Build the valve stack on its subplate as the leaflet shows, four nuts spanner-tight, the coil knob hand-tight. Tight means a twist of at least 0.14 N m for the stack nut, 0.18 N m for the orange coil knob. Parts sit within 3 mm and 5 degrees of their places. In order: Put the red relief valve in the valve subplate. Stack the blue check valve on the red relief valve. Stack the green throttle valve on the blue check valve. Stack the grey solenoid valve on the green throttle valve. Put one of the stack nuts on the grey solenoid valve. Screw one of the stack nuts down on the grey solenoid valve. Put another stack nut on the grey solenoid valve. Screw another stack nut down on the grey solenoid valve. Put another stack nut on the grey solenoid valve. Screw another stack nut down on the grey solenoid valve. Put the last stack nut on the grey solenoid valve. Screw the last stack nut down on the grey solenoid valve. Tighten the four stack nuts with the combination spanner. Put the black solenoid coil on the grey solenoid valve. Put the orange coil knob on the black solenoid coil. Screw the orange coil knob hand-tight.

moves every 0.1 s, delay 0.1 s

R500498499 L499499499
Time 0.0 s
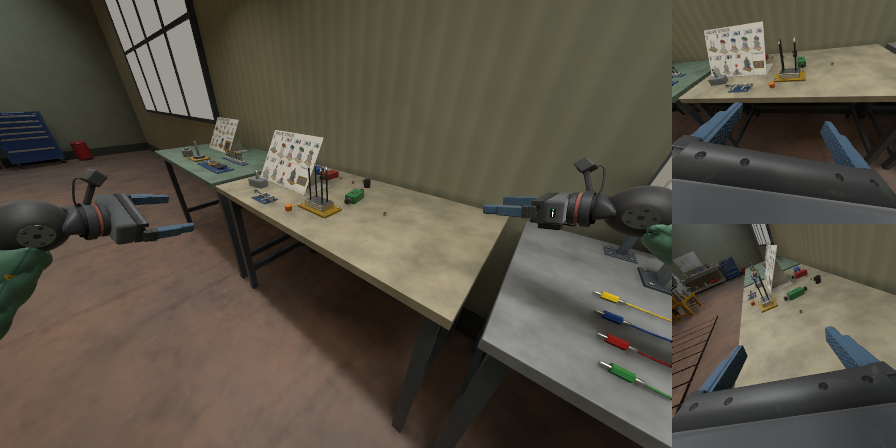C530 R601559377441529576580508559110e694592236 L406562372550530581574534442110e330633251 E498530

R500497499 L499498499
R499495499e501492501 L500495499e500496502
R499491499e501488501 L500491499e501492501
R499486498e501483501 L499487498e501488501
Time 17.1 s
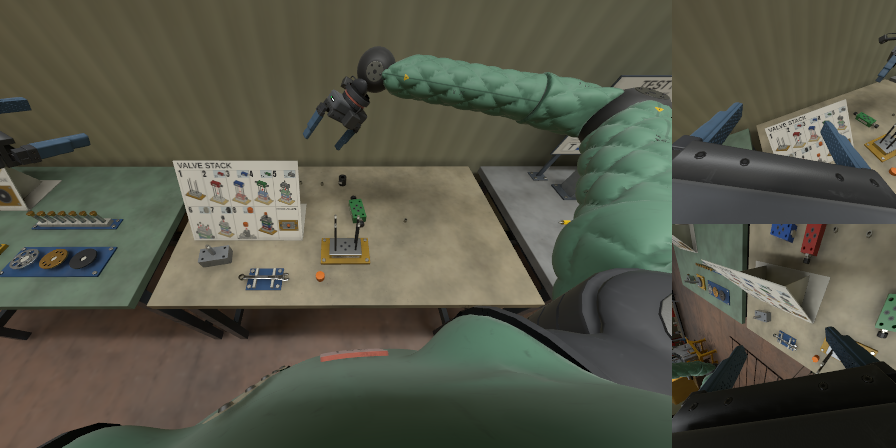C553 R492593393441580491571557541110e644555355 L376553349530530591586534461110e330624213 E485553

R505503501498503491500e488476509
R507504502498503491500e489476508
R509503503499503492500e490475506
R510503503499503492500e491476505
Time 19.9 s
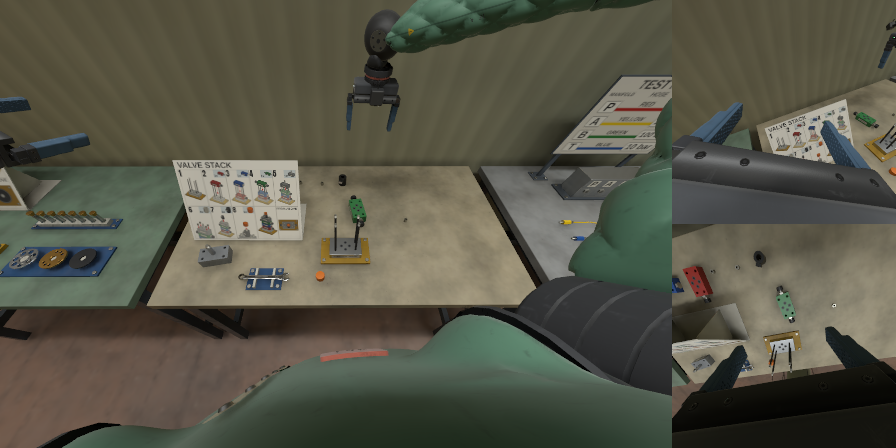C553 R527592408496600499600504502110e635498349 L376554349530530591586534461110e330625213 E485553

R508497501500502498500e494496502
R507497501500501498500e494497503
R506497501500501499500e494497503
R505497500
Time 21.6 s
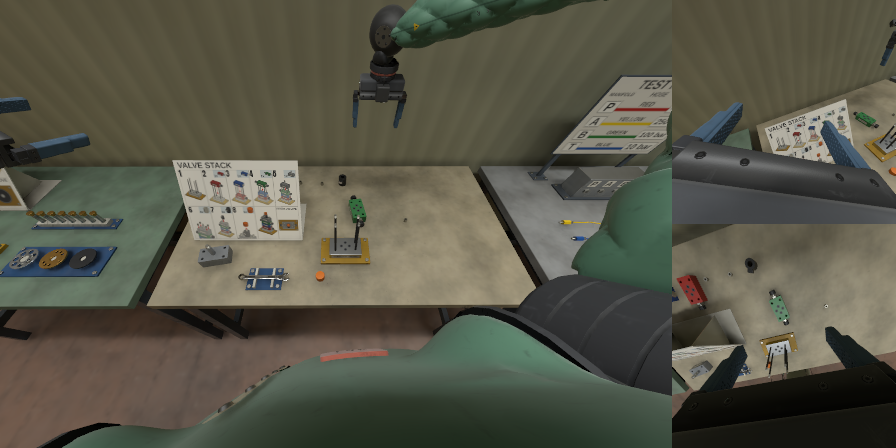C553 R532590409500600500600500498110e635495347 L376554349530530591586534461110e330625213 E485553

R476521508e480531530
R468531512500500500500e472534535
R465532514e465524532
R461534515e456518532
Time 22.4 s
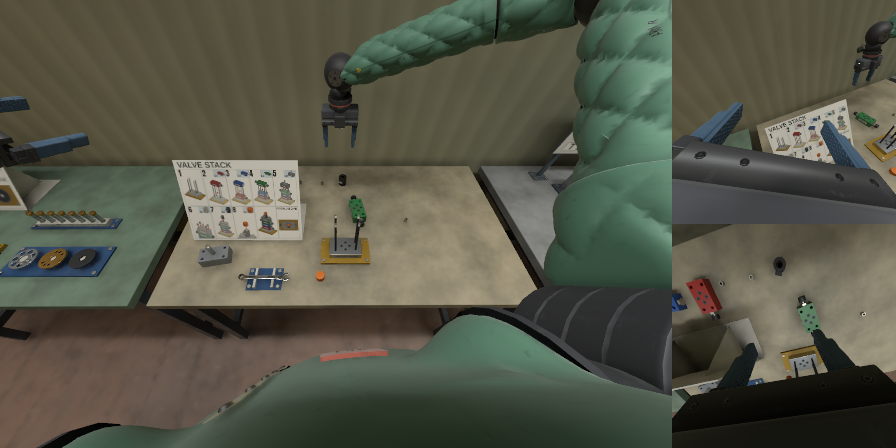C553 R503616420500600499600500497078e611510368 L376553348530530591586534461110e330624213 E485553

R455542518
R455542518
R455541518
R453541517e438536517
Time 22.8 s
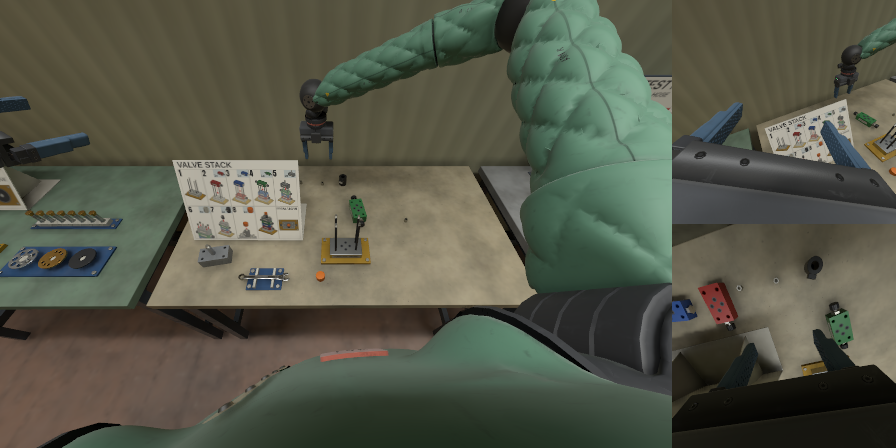C553 R484634428501600499600499497078e590521378 L376554348530530591586534461110e330624213 E485553

R454540517e439537513
R454540517e439541510
R455540518e439544506
R456540518
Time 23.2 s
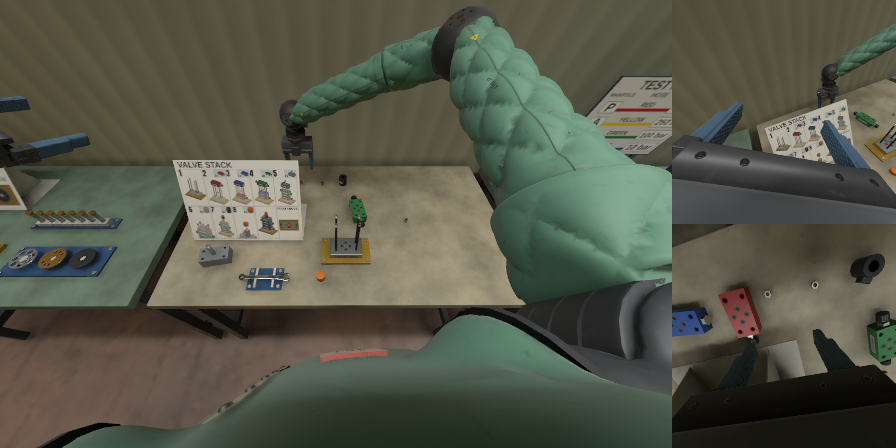C553 R464652435500600499600500497078e567535383 L376554348530530591586534461110e331624213 E485553

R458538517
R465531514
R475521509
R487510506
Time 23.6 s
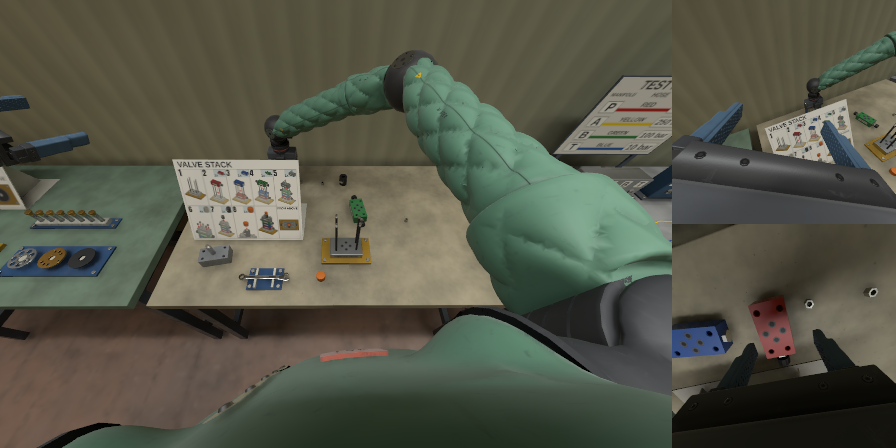C553 R448667441500600499600500497078e546551383 L377553348530530591586534461110e331624213 E485553

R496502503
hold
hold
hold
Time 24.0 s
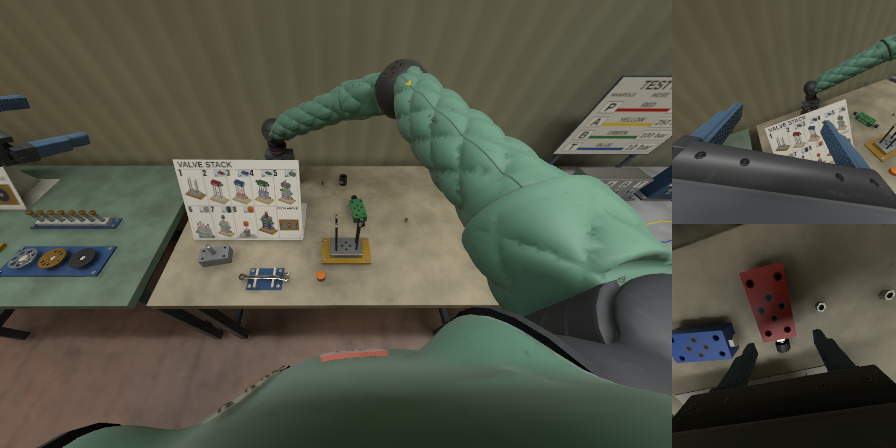C553 R445669443500600499600500497078e542554383 L377553348530530591586534461110e331624213 E485553

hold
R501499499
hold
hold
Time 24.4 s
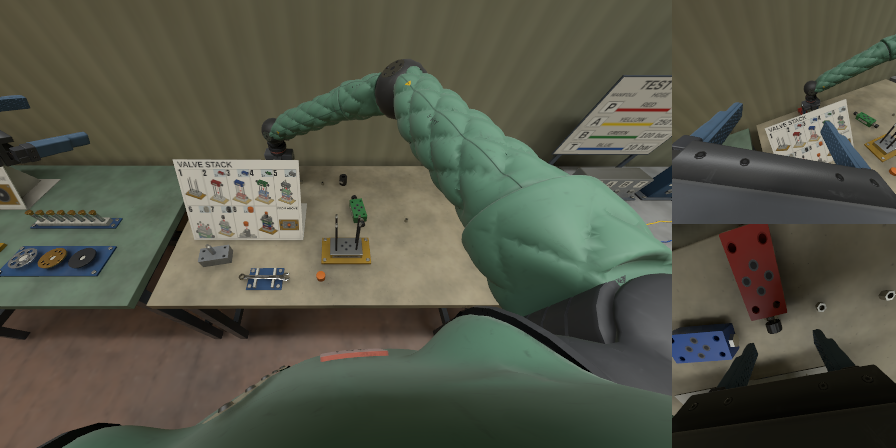C553 R445670443500600500600500497078e541554383 L377553348530530591586534461110e331624213 E485553

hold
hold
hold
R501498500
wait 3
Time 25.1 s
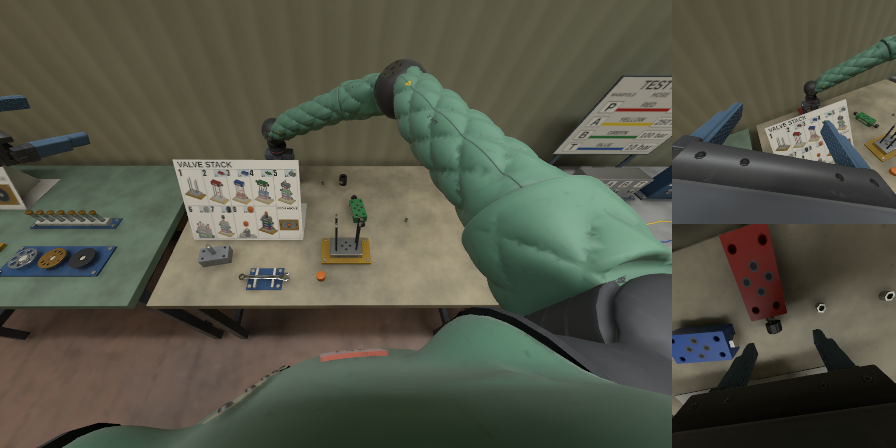C553 R445669443500600500600500497078e541555383 L377553348530530591586534461110e331624213 E485553

R502481499
R502464499
R501449500
R501448498
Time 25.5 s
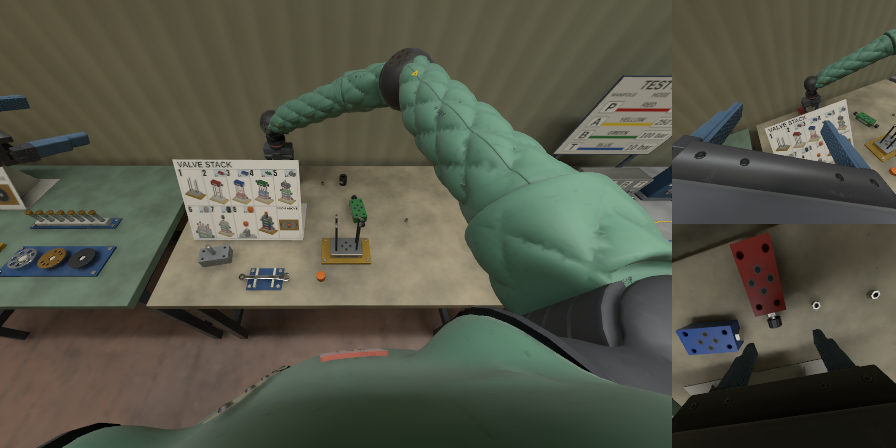C553 R446660443500600500600500497078e544550383 L377553348530530591586534461110e331624213 E485553

R501455499
R501470499
R501486499
R501495500
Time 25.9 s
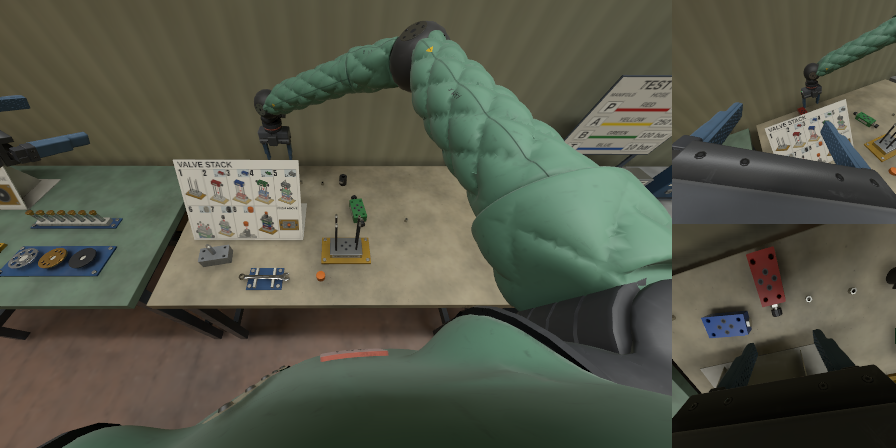C553 R445644443500600500600500497078e547539383 L377553348530530591586534461110e331624213 E485553

hold
hold
hold
R502493499e489501499 L502493498e501495502
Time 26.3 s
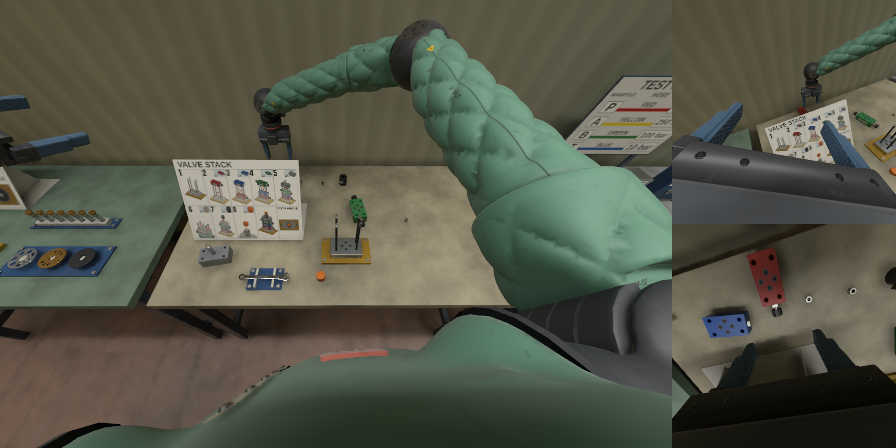C553 R445645443500600500600500497078e547539383 L377553348530530591586534461110e331624213 E485553

R501485499e489493499 L502485499e501487502
R501477499e489487499 L502477499e501480503
R502473499e491486500 L502473498e499476504
R502471499e491485499 L502471498e497475505
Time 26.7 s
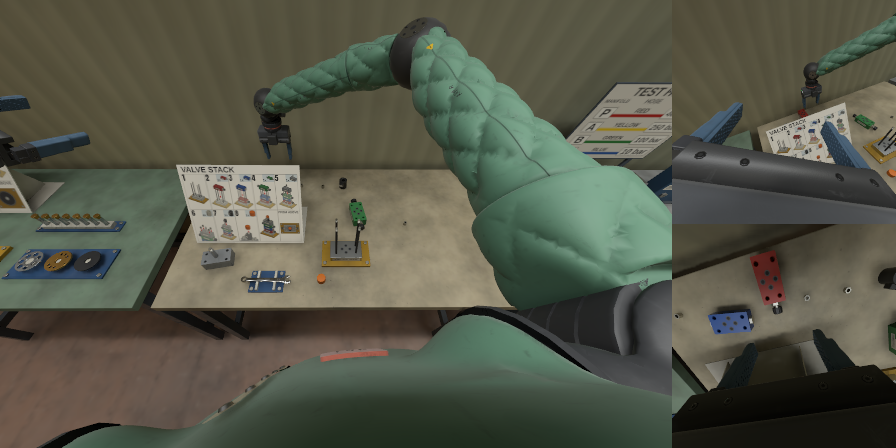C553 R445644443500600500600500497078e547540383 L377553348530530591586534461110e331625213 E485553

R501474499e491487499 L501474499e498477505
R501479499e490490500 L501478500e500481504
R501483499e489492500 L501483499e503484501
R501489499e489497500 L502490499e504490500
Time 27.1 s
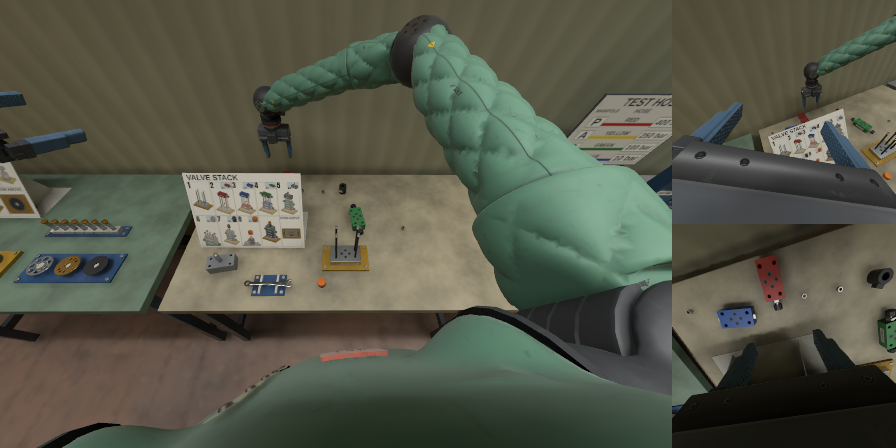C553 R445643443500600500600500497078e547539383 L377552348530530591586534461110e330624214 E485553

hold
R502499499
hold
L501497499
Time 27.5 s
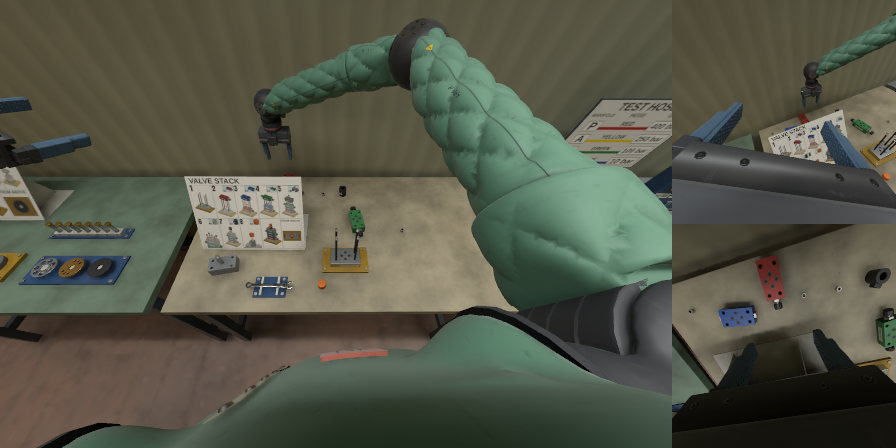C553 R445645443500600500600500497078e547539383 L377554348530530591586534461110e331624213 E485553

hold
B501503502
B504510507
B507519514
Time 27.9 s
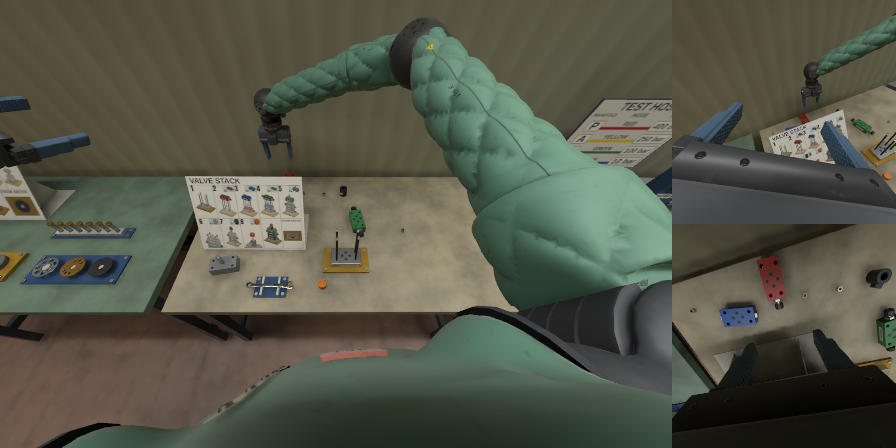C553 R445645443500600500600500497078e547538383 L377553348530530591586534461110e331624213 E485553

B510528520
B513535525
B515542530
B515544532
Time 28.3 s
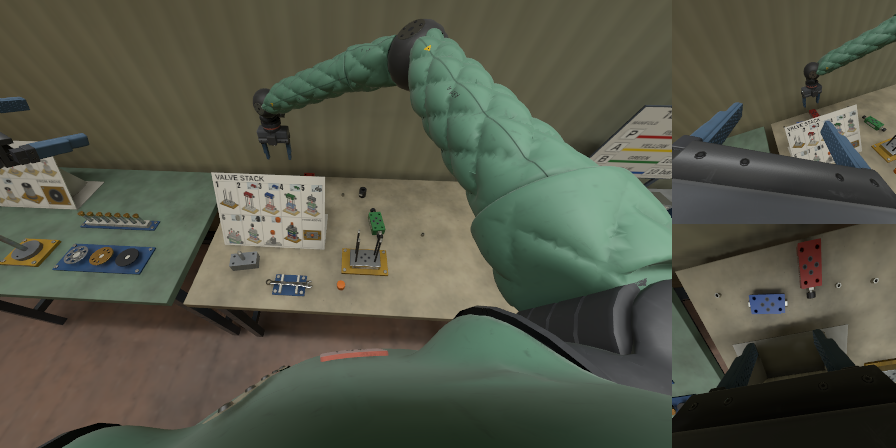C553 R444645443500600499600500497078e545539382 L376554348530530591586534461110e330624212 E485553

B516547534
B516546534
B515542531
B513537527
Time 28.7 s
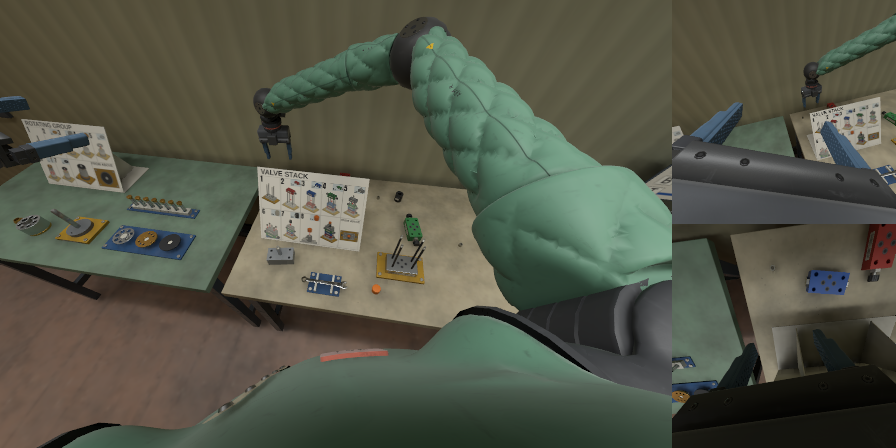C553 R446645442500600500600500497078e552538382 L377554348530530591586534461110e334624214 E485553

B511531523
B508523517
B505514510
hold
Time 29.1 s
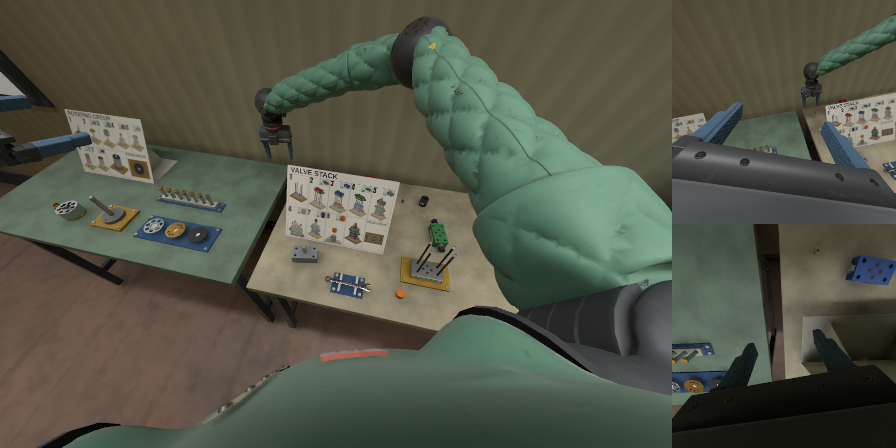C553 R447645443500600500600500497078e550538383 L378554348530530591586534461110e333624213 E485553

hold
hold
hold
hold
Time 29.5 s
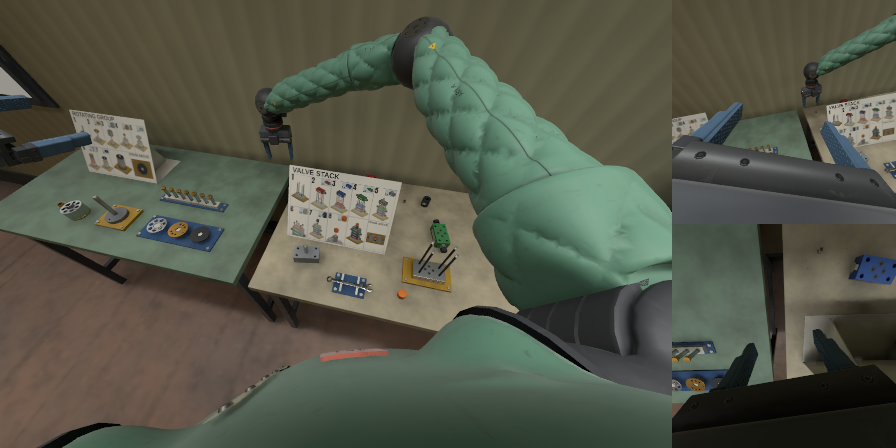C553 R446644443500600500600500497078e547538383 L377553348530530591585534461110e330624213 E485553

hold
hold
hold
hold
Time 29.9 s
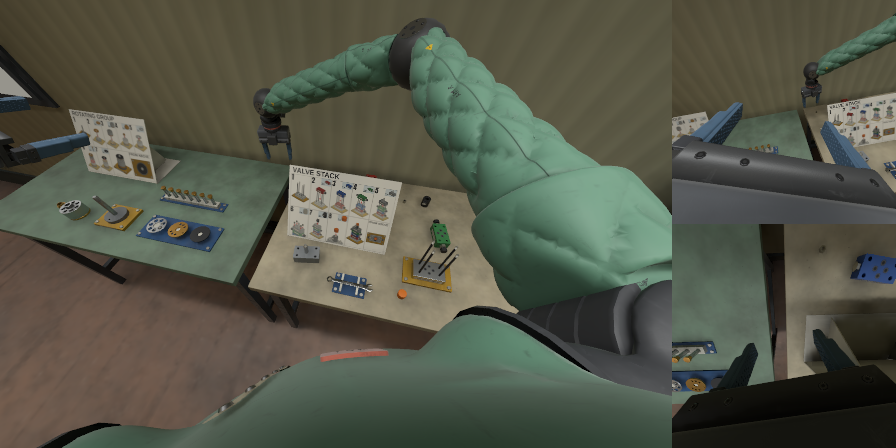C553 R445645443500600500600500497078e547538383 L377554348530530591586534461110e332624212 E485553

hold
E498500
E484501
E458503
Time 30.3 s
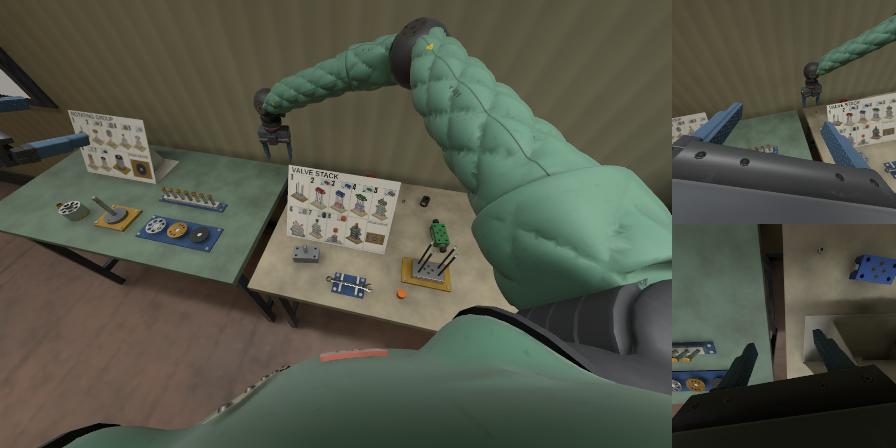C553 R444645443500600500600500498078e546538383 L376553347529530591586534461110e331624212 E485553

E433504
E424504
R502498499 E439503
hold
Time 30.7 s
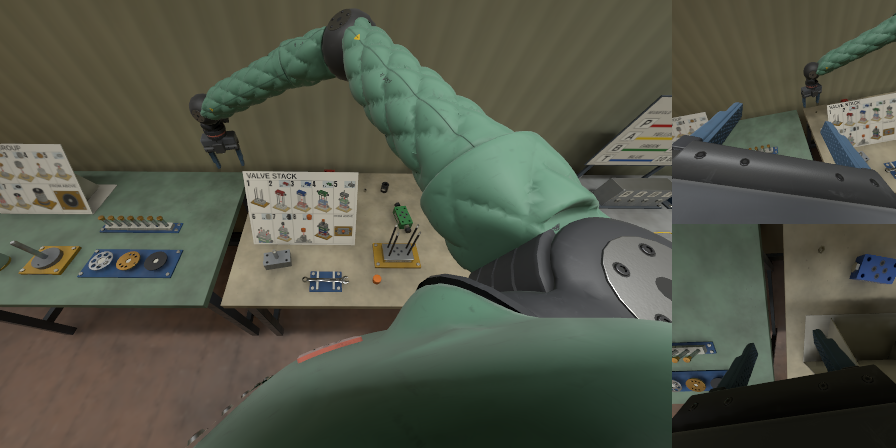C554 R387644418500600500597500526078e502538390 L349553308503530595593534487110e344624165 E468554

hold
hold
hold
hold
hold
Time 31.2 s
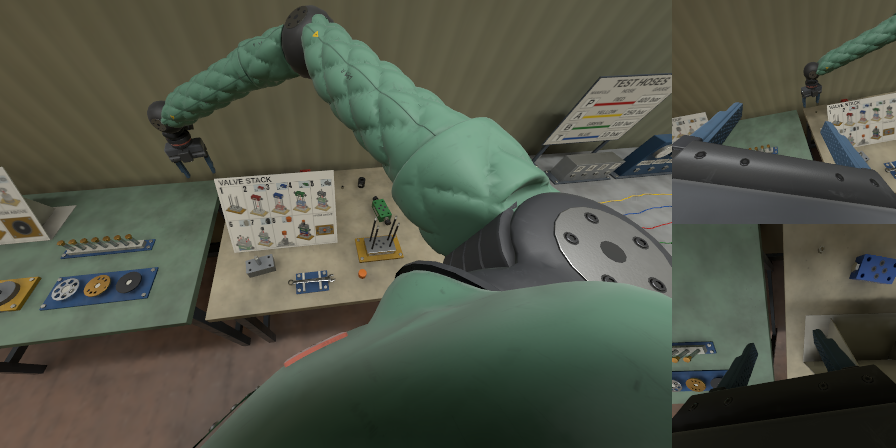C554 R377644411500600500595500531078e493538389 L344553299497530595594534492110e347624156 E465554

hold
R503499500
R506501504501501500500
R512504510502501500500
R518508516503502500500e505515503
R525512522504503501500e512518507
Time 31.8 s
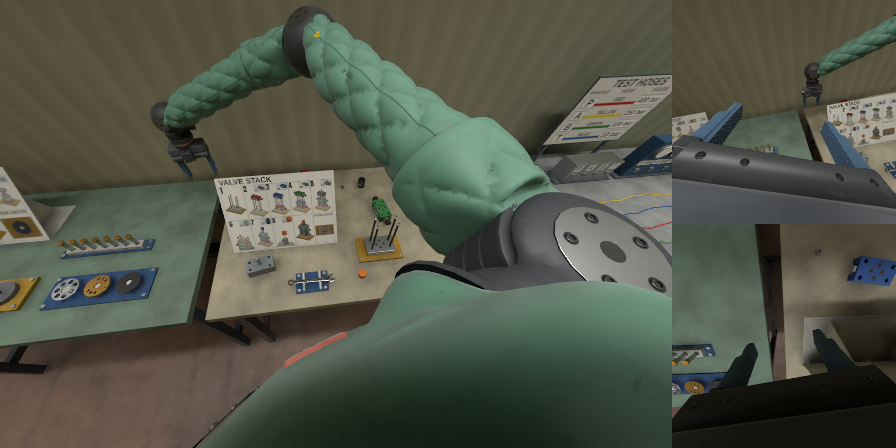C554 R379645413500600501595499531078e494538390 L345553299497530595594534492110e348624156 E465554

R532516527505503501500e516520509
R539519532506504501500e520519510
R543522534507504500500e525523510
R548522536508505501500e528521511
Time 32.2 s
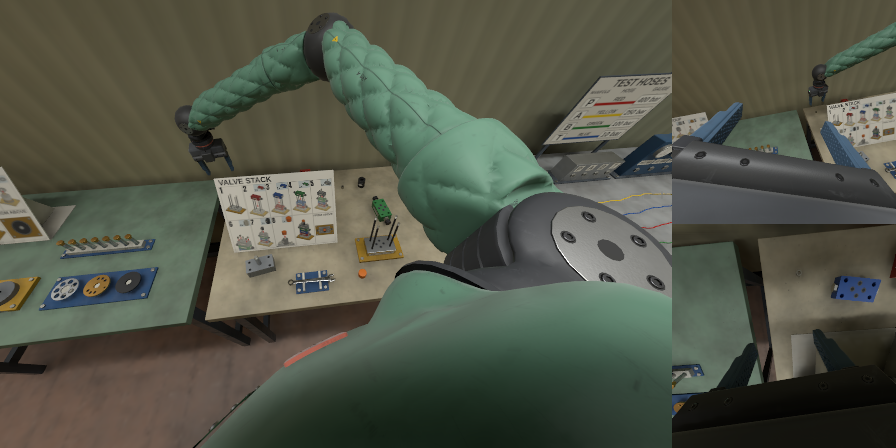C554 R393654426500600509597498525078e508544396 L345553299497530595594534492110e347623156 E465554

R552524536508505501500e532522511
R556525536508504501500e536522510 Le499501503
R559526535509504501500e539523509 Le499501504
R561525532509504502500e540522508
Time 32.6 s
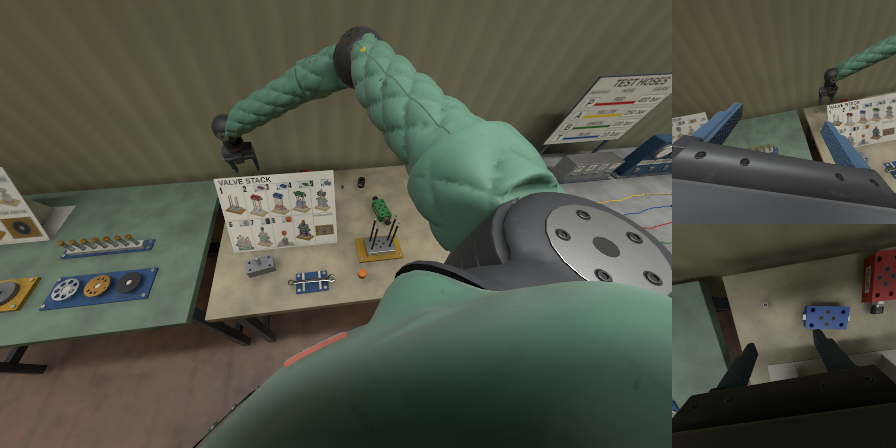C554 R412663440499598519598497519078e521549400 L344553299497530595594534492110e347624156 E465554

R560524528508504502500e539522506
R559522525508503502500e540521504
R554518521507503502500e535517502 L501498499
R553519517506503502500e532517501
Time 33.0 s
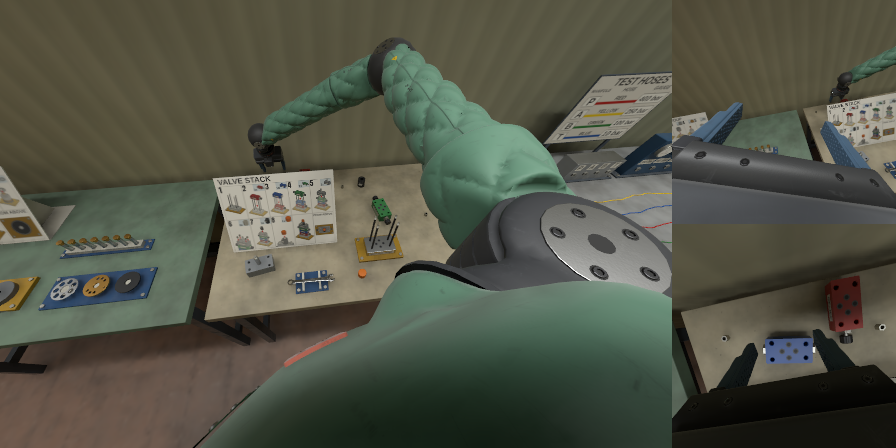C554 R436673452498595531599498514078e541554403 L344553299497530595594534492110e347624156 E465554

R546516514506502502500e528516500
R541513511505501502500
R534510508504501501500
R528507506503501501500
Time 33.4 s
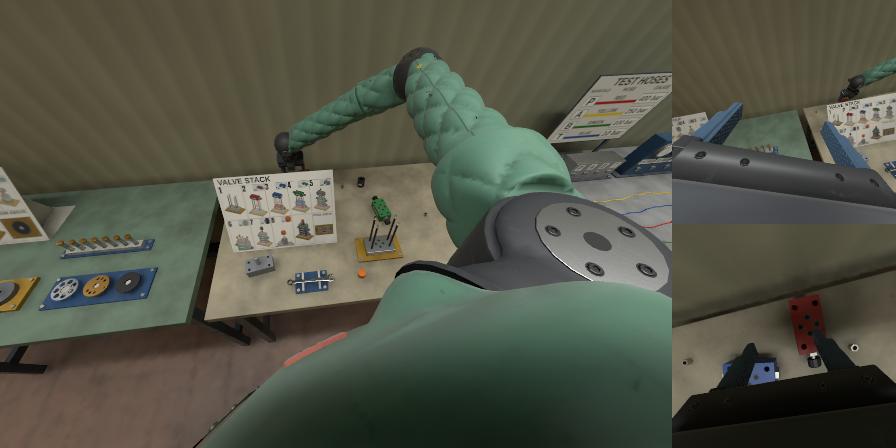C554 R455680458497592539599499511078e557558403 L343553299497530595594534492110e346624156 E465554

R520505503502500501500
R513502502
R505500500501500500500
hold
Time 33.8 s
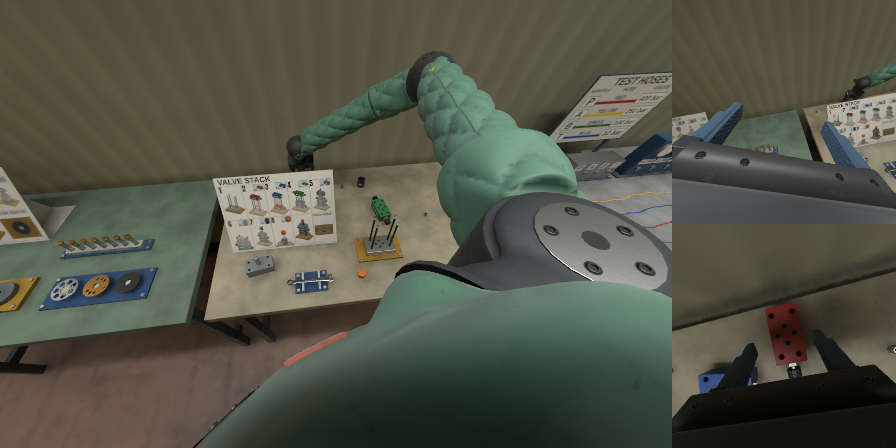C554 R464683460496591542600500510078e564560402 L343553299497530595594534492110e346624156 E465554

hold
hold
hold
R502498499
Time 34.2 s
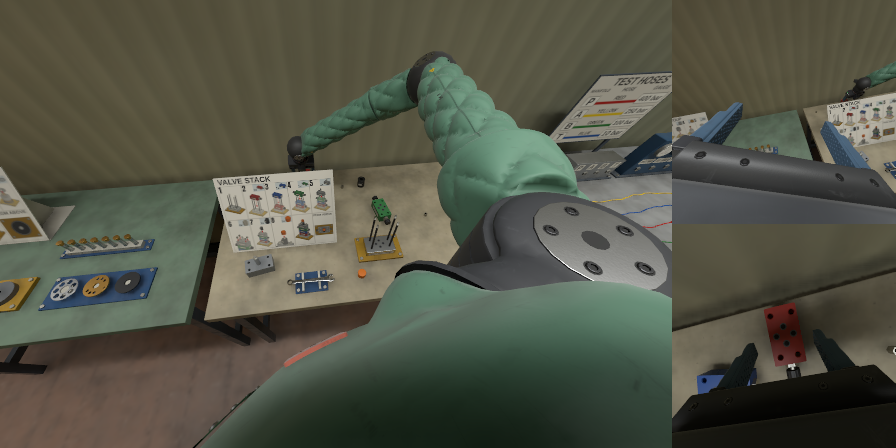C554 R464683460496591542600500510078e564560402 L343553299497530595594534492110e346624156 E465554

hold
R501498499
hold
hold
hold
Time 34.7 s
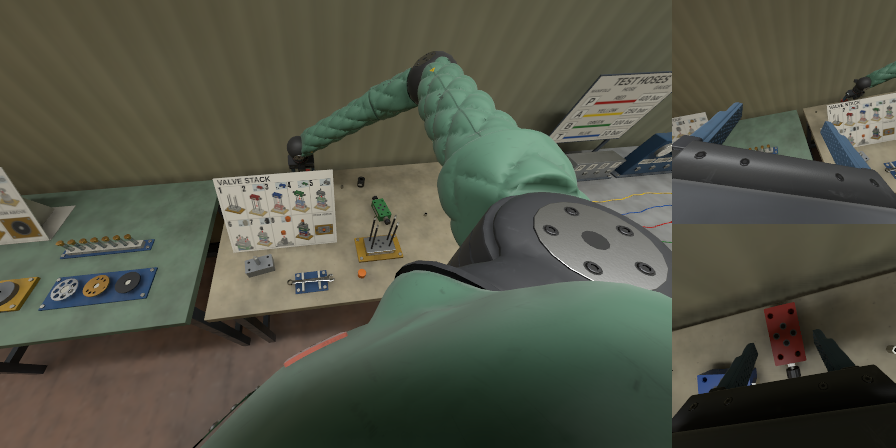C554 R464683460496591542600500510078e564560402 L343553299497530595594534492110e346624156 E465554

R501511500
R501523501
R502527501
R501522502
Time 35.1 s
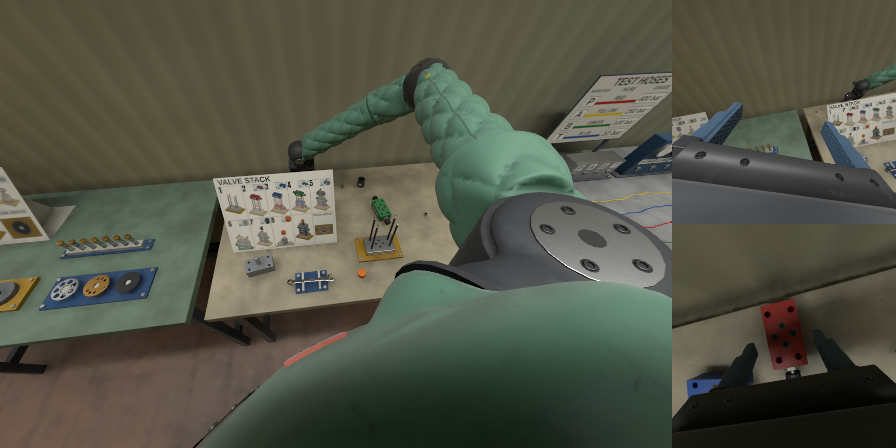C554 R464690461496591542600500510078e563563402 L343553299497530595594534492110e346624156 E465554

R501517501
R501511501
R502505500
hold
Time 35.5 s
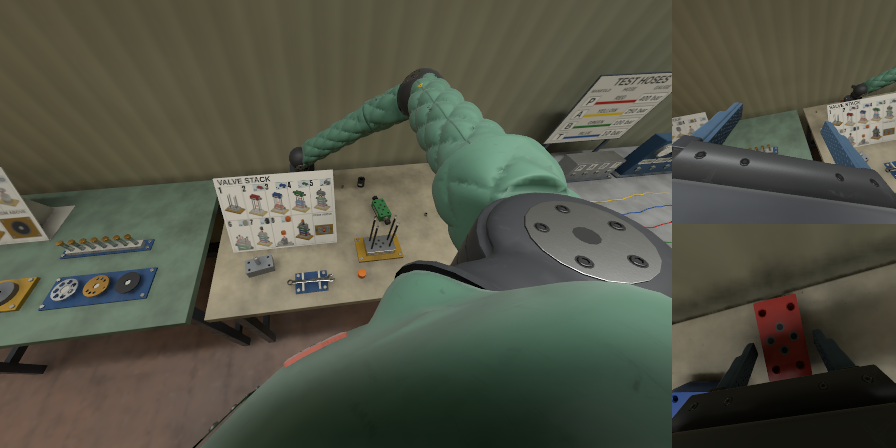C554 R464697461496591542600500510078e560568401 L343553299497530595594534492110e346624156 E465554

hold
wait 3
R501499500
R500499500
hold
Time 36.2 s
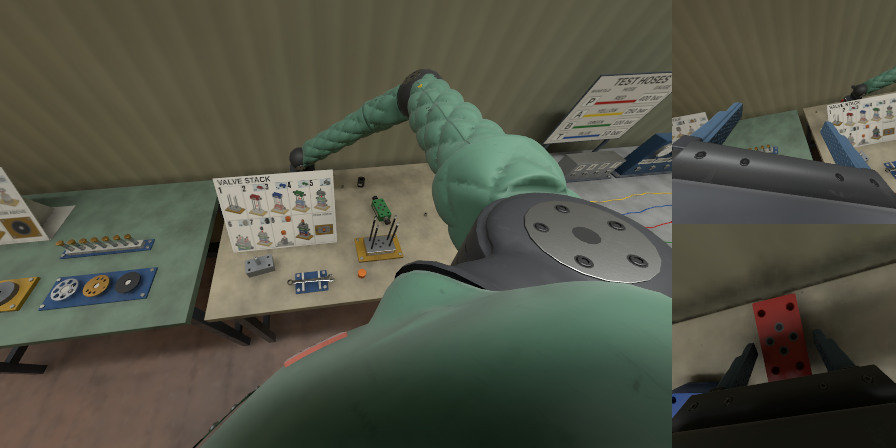C554 R464697462496591542600500510078e560568402 L343553299497530595594534492110e346624156 E465554

hold
hold
R501499500500500500460
R501499500500500500460
R501499499500500500460
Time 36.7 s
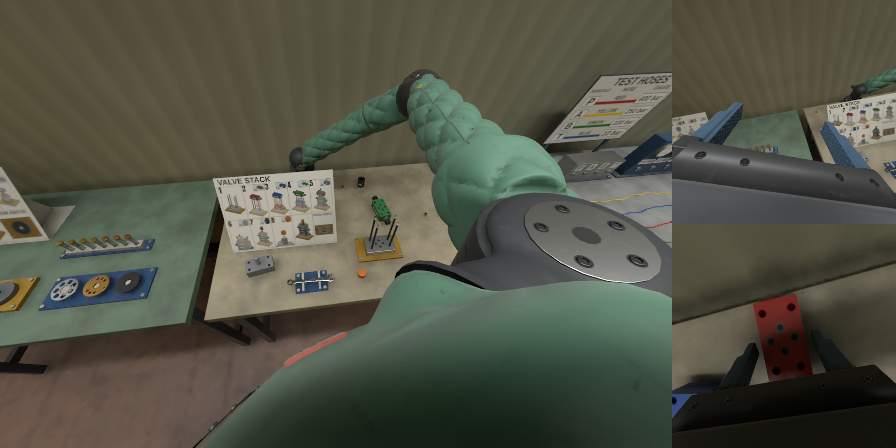C554 R464697462496591542600500510063e560569402 L343553299497530595594534492110e346624156 E465554

R501499499500500500460
R501499499500500500490
R501499499500500500490
R501499499500500500490
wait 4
R501486499500498500500e495494501
R501476500500496500500e501486501
R501475502500488501500
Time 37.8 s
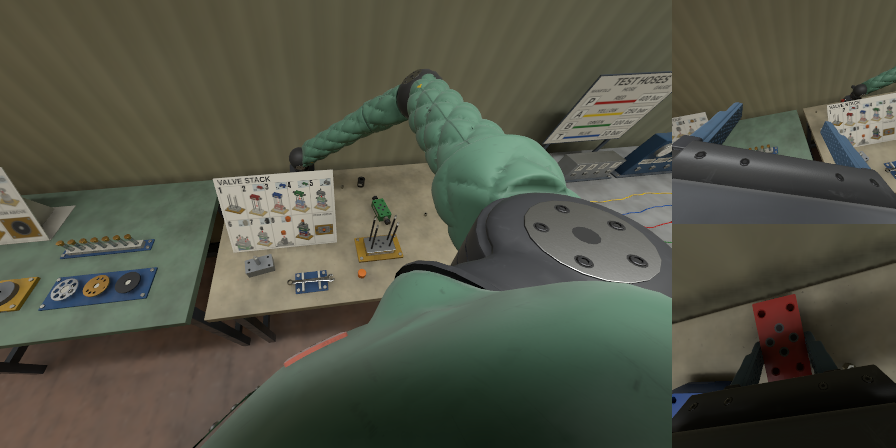C554 R464696461496591542599499511054e560568401 L343553299497530595594534492110e347624155 E465554

R502485501500479501500
R501492502501473500500
R501496502501471500500e511509498
R501498502500470500500
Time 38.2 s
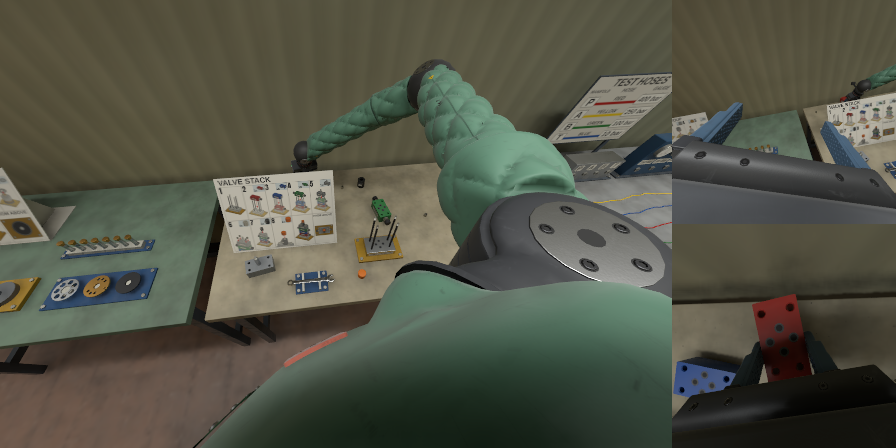C554 R464691462485591539593500537054e566563401 L344553298497530595594534492110e347624155 E465554

R502499502500470501500
R500496502501471501500
R502497501501472500500
R501497501501473501500
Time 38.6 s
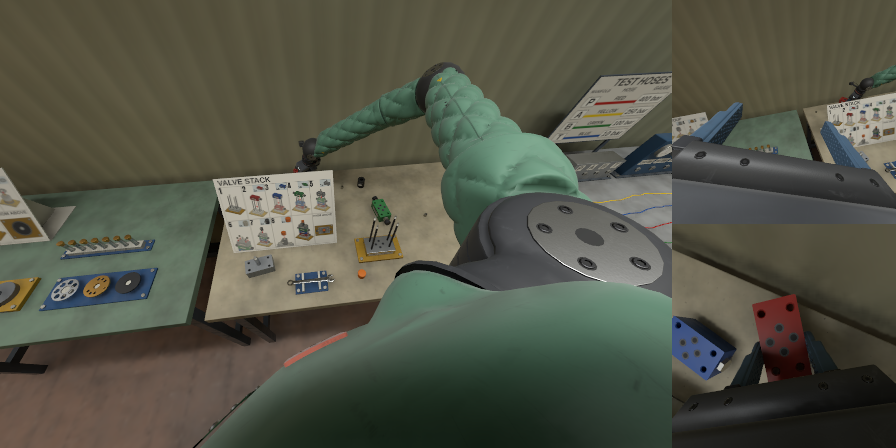C554 R464692462470591528569500573054e571565400 L343553298497530595594534492110e347624155 E465554

R501498500500474501500e505524496
R503498500500473500500
R504498500500472500500
R502497500501473501500
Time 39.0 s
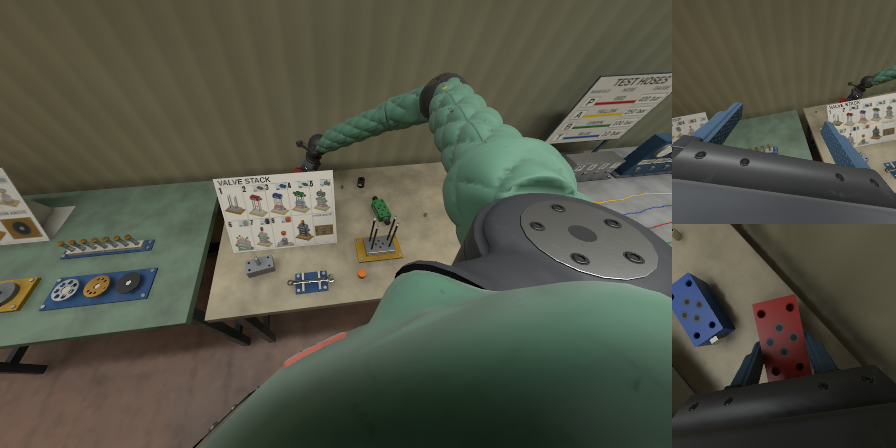C554 R464692463461591514535500594054e576571399 L344553298497530595594534492110e347624155 E465554

R503498499501472501500
R503498499500476501500
R502497499500482501500
R501497499500490500500
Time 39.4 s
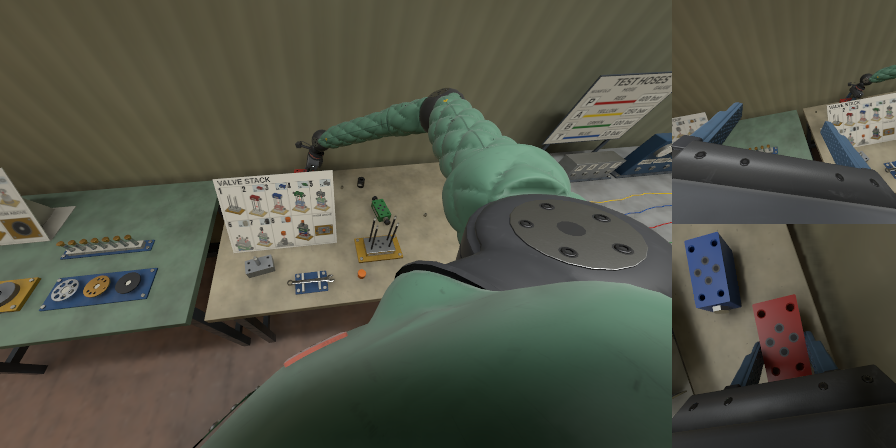C554 R465693463458591498497500600054e576579397 L343553298497530595594534492110e347624155 E465554

R501496499501496500500
hold
hold
hold
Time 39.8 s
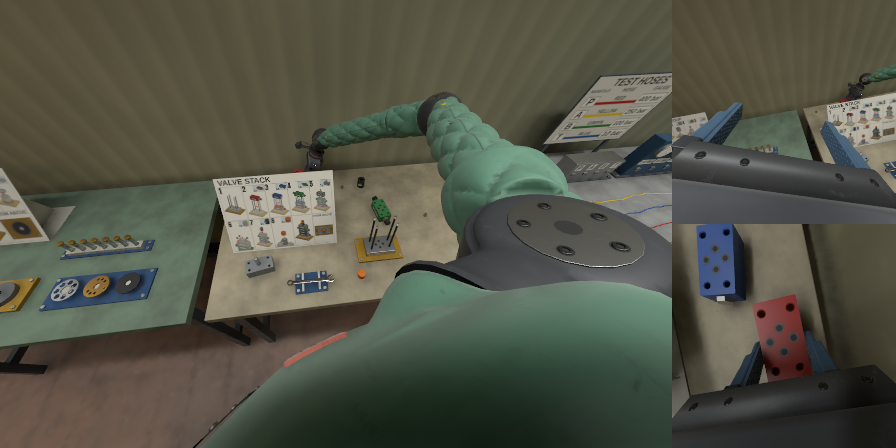C554 R465693463458591495487500599054e576580397 L344553298497530595594534492110e347624155 E465554

hold
hold
R500496499
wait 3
R500502499
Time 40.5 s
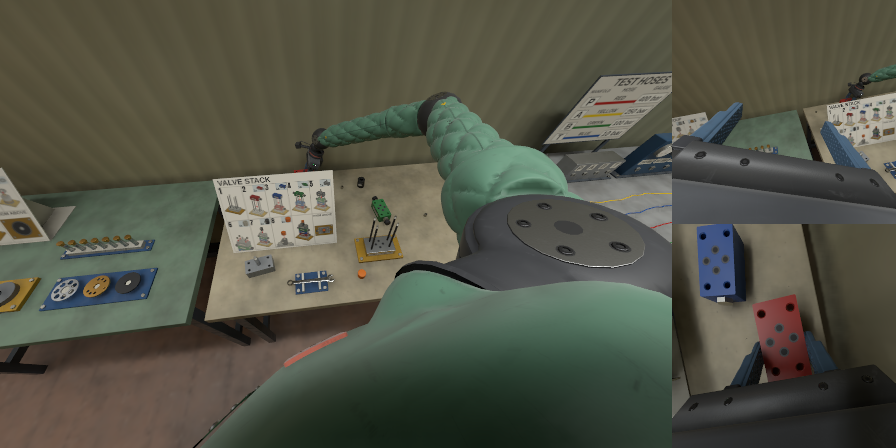C554 R465693463458591495488500599054e576580397 L344553298497530595594534492110e347624155 E465554

R500508499500500501500
R501509498
R502506499
R501502499
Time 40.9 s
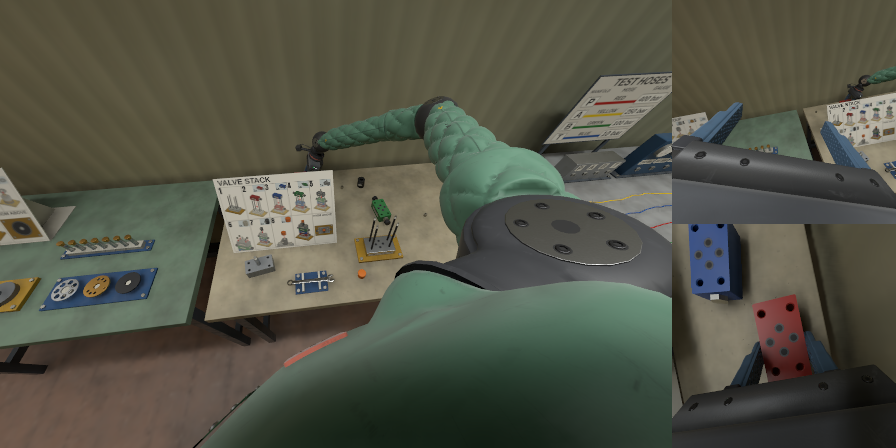C554 R465697463458590495488500599054e575583397 L343553298497530595594534492110e347624155 E465554

R501500499
R501500499
hold
hold
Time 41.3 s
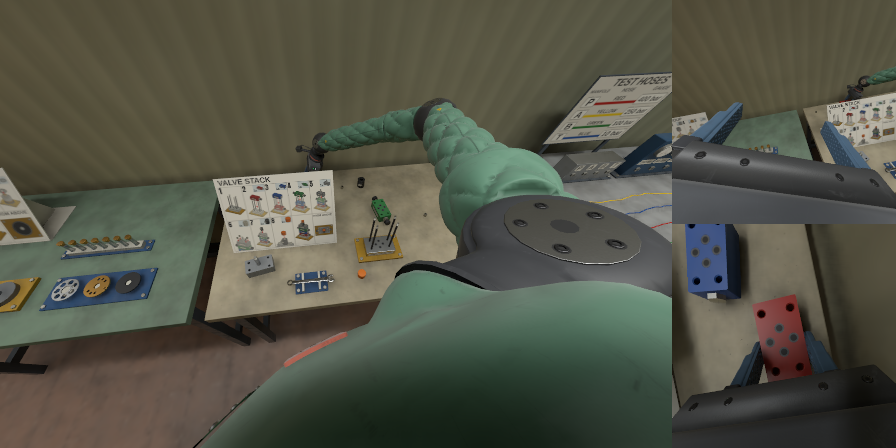C554 R464698464458590495487500599054e574584397 L343553299497530595594534492110e347624155 E465554

R501501499500500500522
hold
hold
R500499499
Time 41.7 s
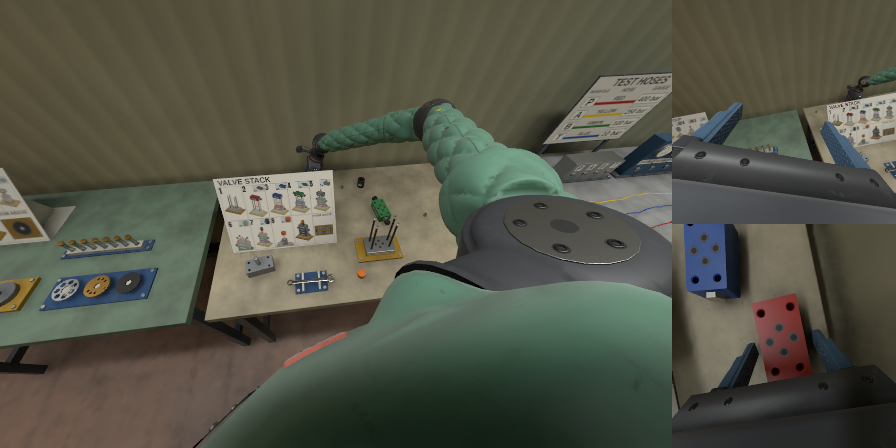C554 R464698463458590495487500599076e574584397 L343553299497530595594534492110e347624156 E465554

hold
hold
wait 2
R506486500500500500503
R512473501
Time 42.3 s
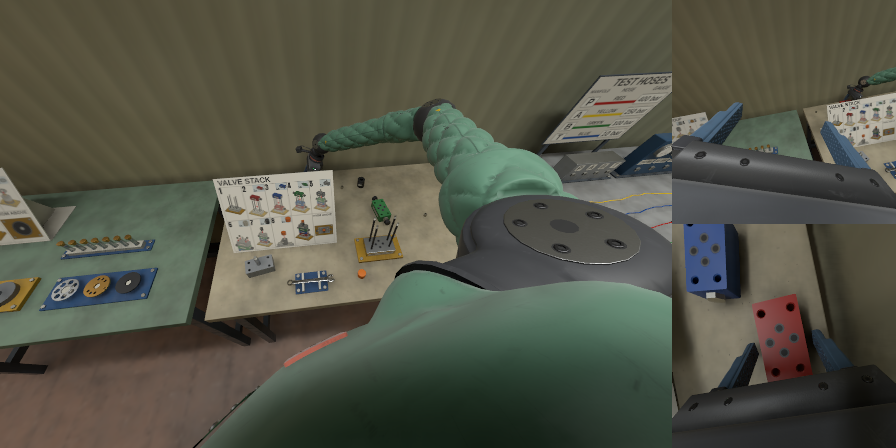C554 R464698463458590495487500599076e574584397 L343553299497530595594534492110e347624155 E465554

R516464502
R516464500499500502500
R511473500498500510500
R505487499497500517500
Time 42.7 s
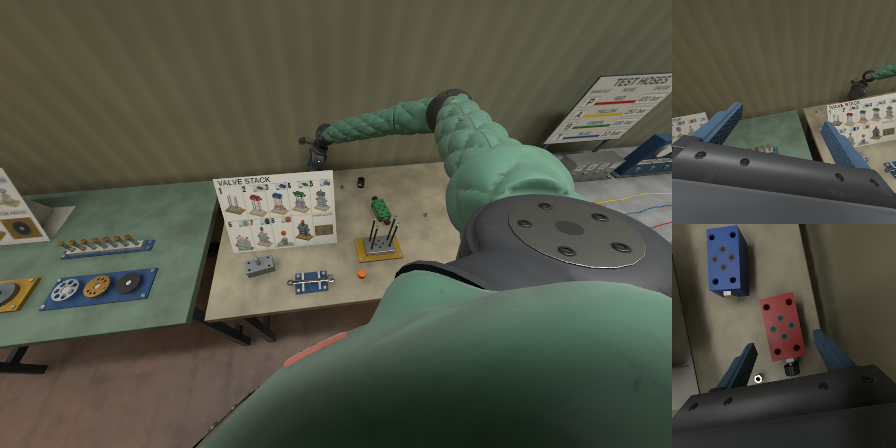C554 R470686464457590495488500599079e583577396 L343553299497530595594534492110e347624155 E465554

R501500500497500522500
R498505500497500524500
R497508499497500524500
R497505499498500522500
